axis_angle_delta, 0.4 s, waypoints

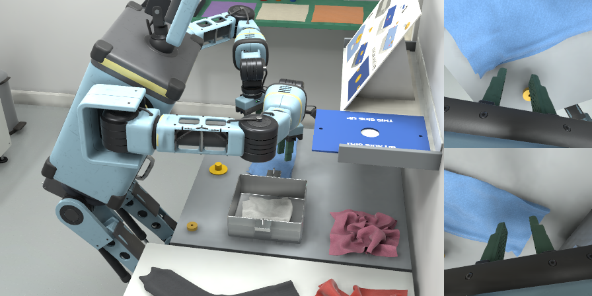R 461 60 65, -5 -3 -100, 51 -86 0, 36. L 354 207 62, 4 -4 -100, -65 -76 0, 36. Base. Camera 498 -1455 1041, -13 84 -53, 99 13 -2

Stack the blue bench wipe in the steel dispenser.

right position: 1.0 4.5 -0.6; rotation: -0.02 0.10 -0.99 23.8
left position: 1.3 -3.6 -0.4; rotation: -0.04 -0.09 1.00 25.8
base: 0.0 0.0 0.0
